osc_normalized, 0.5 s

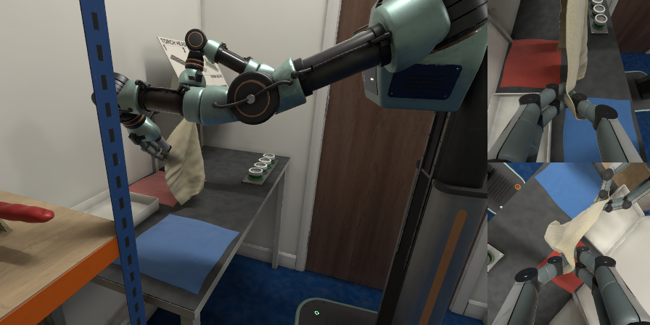R 657 -20 1059, 3 28 -96, 72 66 22, 0, tips 0 -5 144, 12 1 147, -12 0 147. L 665 132 970, -5 -63 -78, -99 12 -3, 0, tips 0 2 146, 12 -5 147, -12 -2 145. Base. Camera 237 770 1216, 26 -90 -34, -96 -28 3

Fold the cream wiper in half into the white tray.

[-0.008, 0.019, -0.011, -0.055, 0.138, -0.356, 1.00, 0.000, 0.000, 0.000, 0.000, 0.000, 0.000, 0.000, 0.000, 0.000, 0.045, 0.082, 0.107, 0.204, -0.021, -0.029, 1.00, 0.000, 0.000, 0.000, 0.000, 0.000, 0.000, 0.000, 0.000, 0.000, 0.000, 0.000, 0.000]
